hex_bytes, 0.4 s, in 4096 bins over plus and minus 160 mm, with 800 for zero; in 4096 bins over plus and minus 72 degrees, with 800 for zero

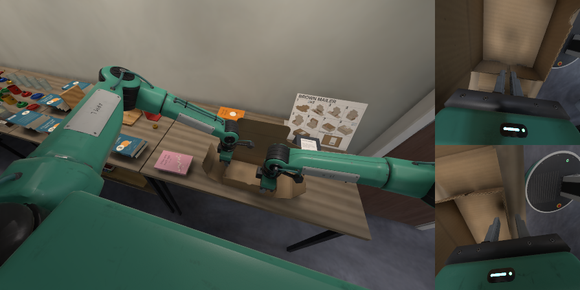R 191 625 293, -1 100 1, -27 1 -96, 34. L 45 636 420, 0 100 0, -29 0 -96, 12. Base. Camera 714, 0 77 64, 100 0 0

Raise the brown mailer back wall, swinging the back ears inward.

B687F45E182F76F5E8AFB8008027FF800800800E2B800800800
